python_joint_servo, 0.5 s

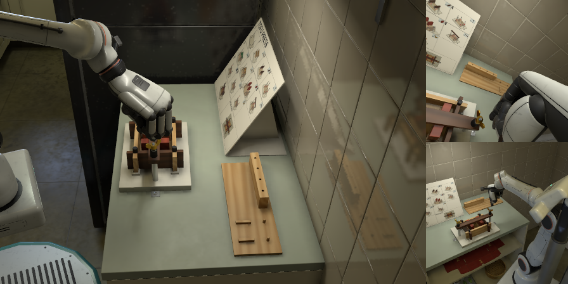R joints 24 -18 118 -27 52 7, 486 -209 192, 0 -1 -100, 78 -62 1, 0, tips 29 63 114, 25 66 176, 9 62 106, -14 57 94, -32 55 85. Torso joints 404. Base. Camera 204 -1141 950, 34 70 -62, 91 -41 3
arm.servo_j([0.422, -0.313, 2.053, -0.470, 0.911, 0.117])
arm.gripper.move(0.000)
arm.move_thumb(0.029, 0.063, 0.114)
arm.move_index(0.025, 0.066, 0.176)
arm.move_middle(0.009, 0.062, 0.106)
arm.move_ring(-0.014, 0.057, 0.094)
arm.move_little(-0.032, 0.055, 0.085)
torso.move(0.404)
base.move(0.000, 0.000, 0.000)

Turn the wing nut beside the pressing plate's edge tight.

arm.servo_j([0.562, -0.269, 2.025, -0.052, 0.887, -0.535])
arm.move_thumb(0.029, 0.063, 0.113)
arm.move_index(0.025, 0.068, 0.177)
arm.move_little(-0.032, 0.055, 0.084)
